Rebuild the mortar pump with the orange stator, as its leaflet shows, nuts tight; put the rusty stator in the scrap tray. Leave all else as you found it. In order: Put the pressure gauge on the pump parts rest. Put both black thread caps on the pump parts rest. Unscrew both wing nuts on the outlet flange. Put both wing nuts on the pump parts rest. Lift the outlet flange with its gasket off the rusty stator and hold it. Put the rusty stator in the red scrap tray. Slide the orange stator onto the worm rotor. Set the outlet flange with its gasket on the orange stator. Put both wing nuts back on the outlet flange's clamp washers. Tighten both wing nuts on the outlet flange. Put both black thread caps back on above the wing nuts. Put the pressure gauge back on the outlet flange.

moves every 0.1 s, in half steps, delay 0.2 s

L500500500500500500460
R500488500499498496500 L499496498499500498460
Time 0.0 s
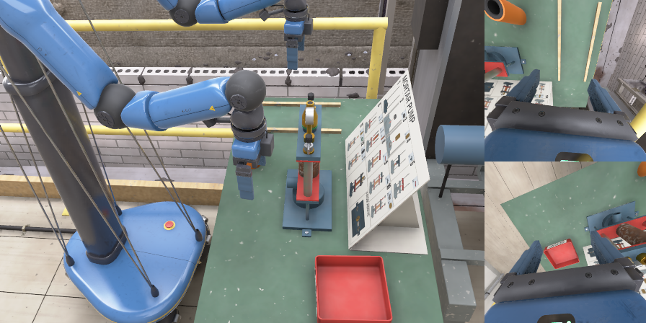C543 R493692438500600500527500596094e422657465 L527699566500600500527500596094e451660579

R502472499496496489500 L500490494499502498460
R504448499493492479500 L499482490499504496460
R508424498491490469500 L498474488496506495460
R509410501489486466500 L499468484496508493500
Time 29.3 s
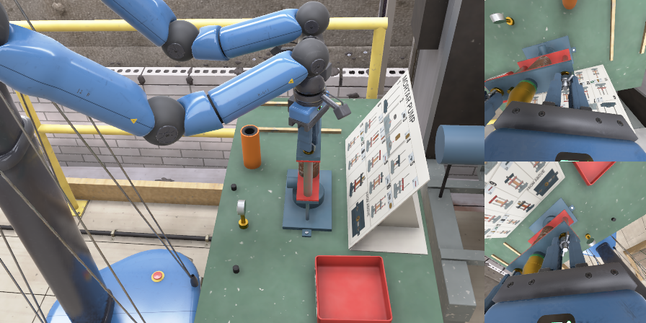C543 R526694465500600500442500419018e451649440 L531694505500600500553500585019e454650518

hold
hold
R498498500
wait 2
R498484500 L498486500
R498468500 L498470500
R498458500 L500458500
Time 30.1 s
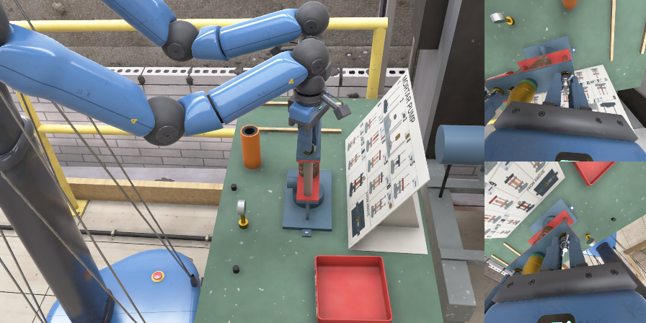C543 R526694465500600500441500419018e451649440 L531694505500600500554500584019e454650518

R498454498 L498454500
R492458496502502496500 L490458502498502494500
R482470493504506492500 L480468503498502488500
R461484485505512486500 L460482503497502482500
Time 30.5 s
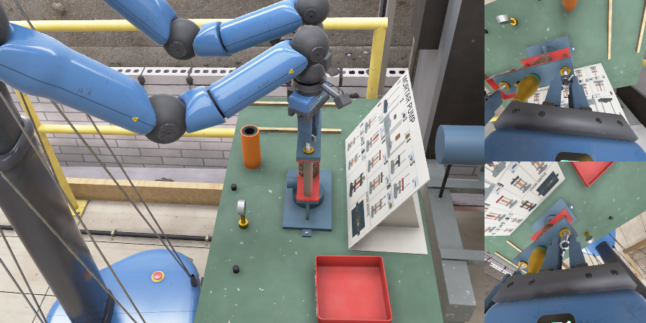C543 R525684465502600500441501419018e452649440 L530684505502600499554499584019e454650518

R443492478509518480500 L440492506497504478500
R423504469509524480500 L422506507497506482500
R411514465507528486500 L416518503500508490500
R417538465506532500500 L424542497502508502500
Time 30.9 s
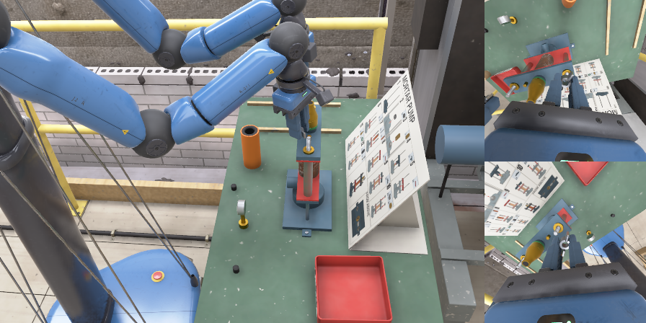C543 R514682460516599505432514428018e437661435 L519682506516599497556493583019e439661520

R429564469503536514500 L438566492503508514500
R443592474497538526500 L451592484505510524500
R455610478493538532500 L461610479505510528500
R463618479495538522500 L467616477505510518500
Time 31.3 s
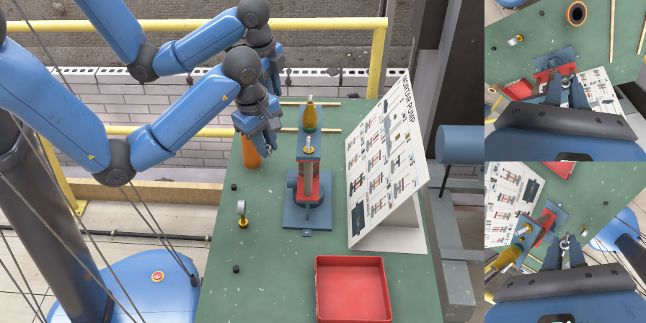C543 R498692454513599504417513446018e422668430 L505693505511599498561495579019e427667521

R465620483498538506500 L467616473502510506500
R461620483500538500500 L463618473500510500500
R461618481500536498500 L463616473498510498500
R463618481500536498500 L467616473498508498500
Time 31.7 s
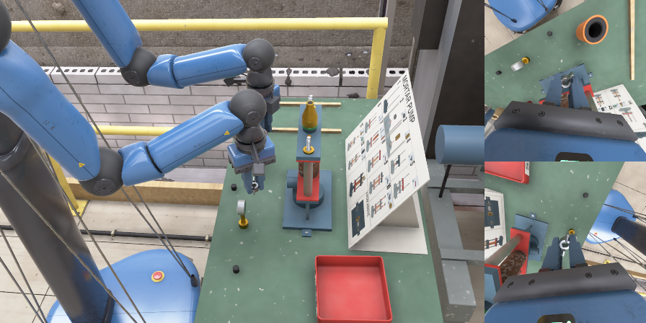C543 R491718450499600500404499472018e413671427 L498719500499600501567500574019e420669521

R467618483500536498500 L471616473500508498500
R474606487500532500500 L475604477500508498500
R480588489500526500500 L479586481498508500500
R486566493500518498500 L487564486
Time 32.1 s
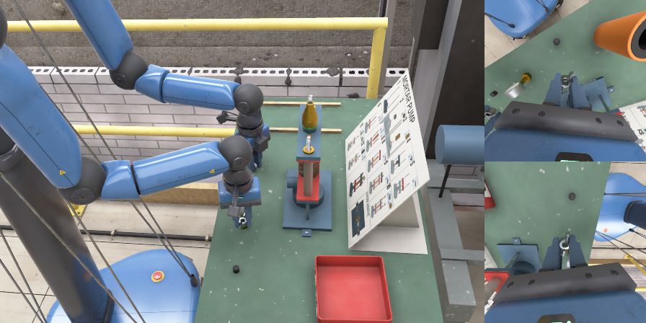C543 R482747446499600500400499502018e407672424 L489747493499600501572500569019e417670520

R490548496500508498500 L494546492500502498500
R494534498 L496534498
R498524500500500500500 L498526500
R502514500 L500516500
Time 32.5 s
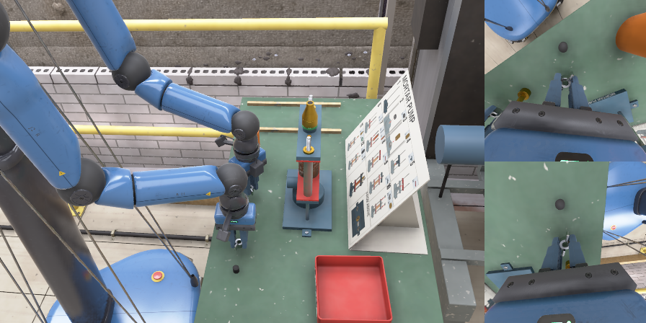C543 R480758445500600500401500510018e408672425 L488758491500600500574500567019e419669518

R502506500500500500522 L500506500500500500522
hold
hold
L500498500
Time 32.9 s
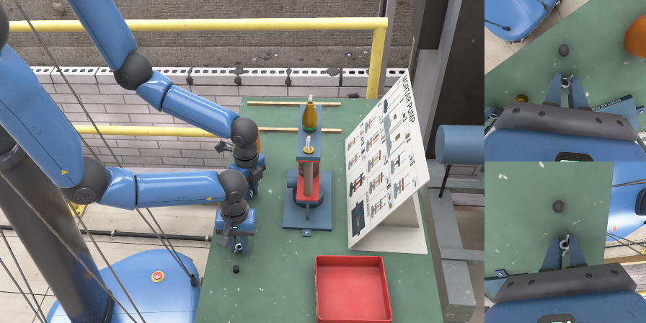C543 R480761444500600500401500510018e409672425 L487761491500600500574500567019e420669518

hold
R500500500
hold
hold
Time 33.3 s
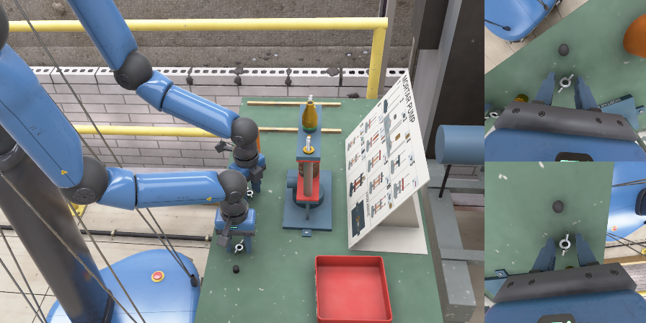C543 R480761444500600500401500510040e409672425 L487761491500600500574500567041e420669518

L500500500
hold
hold
R500484500 L500484500
R500470500 L500466500500498500534
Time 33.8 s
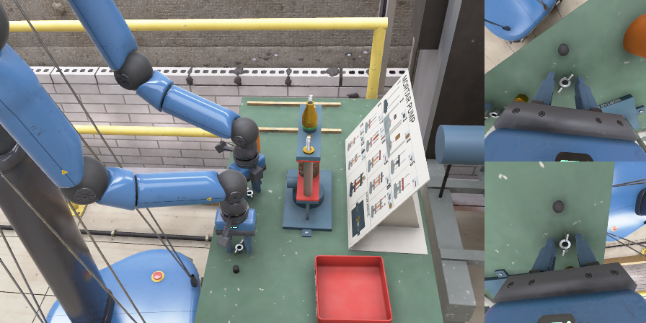C543 R480761444500600500401500510040e409672425 L488761491500600500574500567041e420669518

R500466500 L502454504498488502500
R500470502500502500540 L506444508498476504500
R500474502500512500500 L514428511498454506500
R502474504500524500500 L521414517498432508500
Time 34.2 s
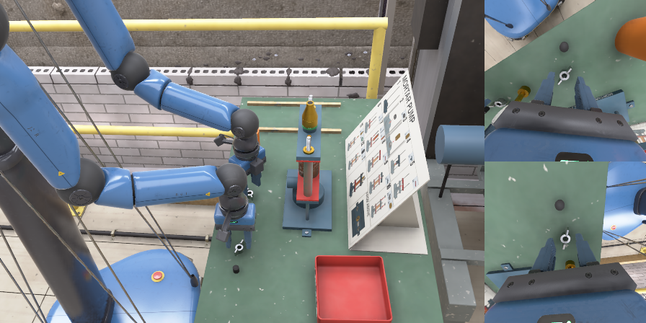C543 R480755445500600500401500511040e407672424 L488752492499600499567501574046e417670519

R506472506500530500500 L525404521498422510500
R508470506500534500500 L527400521498418512500
R508466506500538500500 L529398521498414512500
R508462508500542500500 L527396521498414512500
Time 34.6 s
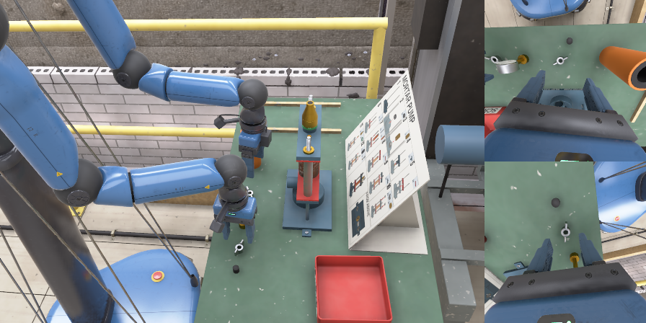C543 R481748446500600500405500532066e406672424 L493731496493600495518506598075e420669521

R508460508500544500500 L527396521498414512500
R508460508500544500500 L529396521496414510500
R508460508500544500500 L535396519492416500500
R508462508500544502500 L539400519488416488500
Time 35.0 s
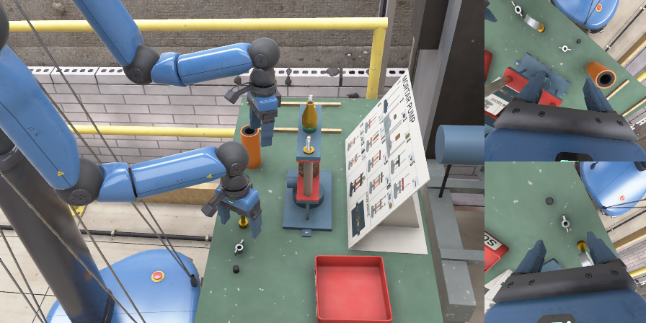C543 R483740447500600500421500561080e407672425 L499708501491599488454507588075e428667522

R506462508500542502500 L540410513484414491500
R506460508500542500500 L546422504482416497500
R508460508500544500500 L564444492488438506500
R510462508500544500500 L577468479495462516500
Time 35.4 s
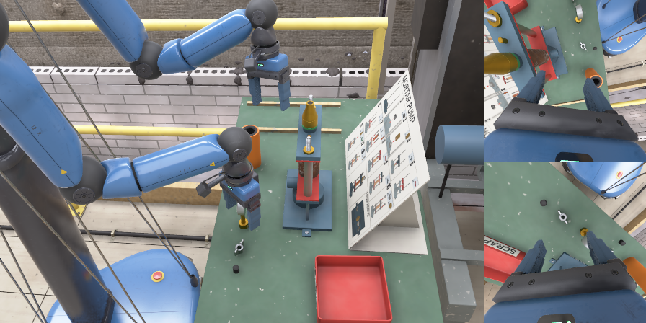C543 R485730449500600500449500586080e408672425 L510687504509597476409518536075e432665524

R510462506500544500500 L583488469497472524500
R510462506500542500500 L575502467499476528500
R508464506500540500500 L553516472501484518500
R506466508500538500500 L531526477500490504500
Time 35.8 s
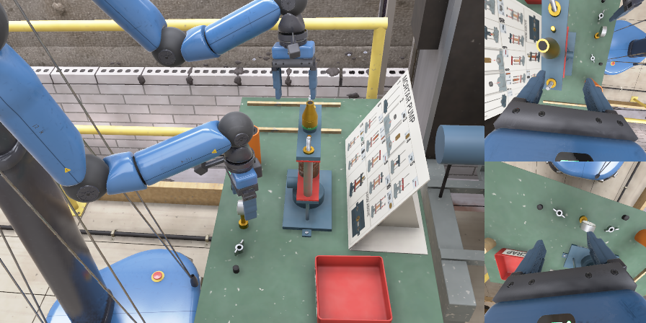C543 R487723450500600500476500597080e411671426 L525685498498597475402502518075e451653521

R504468508500534500500 L509538478
R502472506500528500500 L497546480
R502478504500524500500 L495552480
R504484502500518500500 L499550480
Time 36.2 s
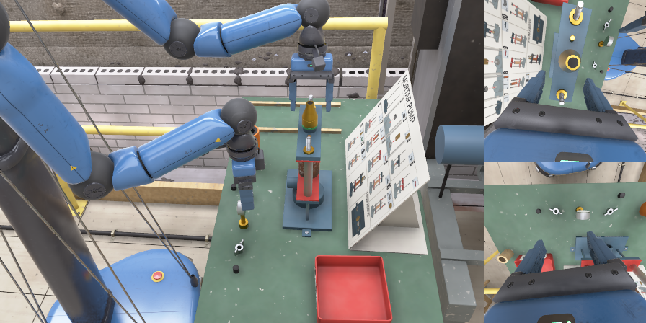C543 R488715452500600500504500600080e413671427 L529694493497597475401500513075e454650519

R504488502500514500500 L499544482
R502492502500510500500 L500534488498500500466
L498516494
hold
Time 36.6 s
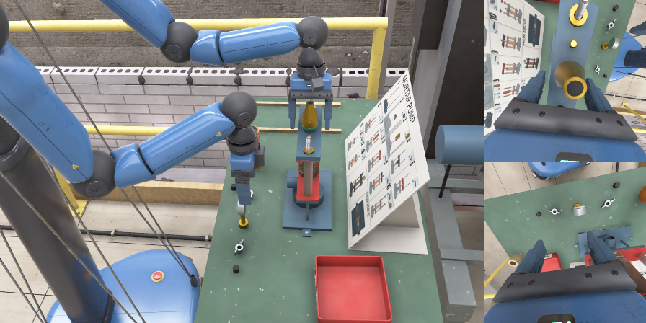C543 R489713452500600500513500599080e414670428 L529703489497597474401500514075e452651518

R498498500 L498498500
hold
L500500500
hold
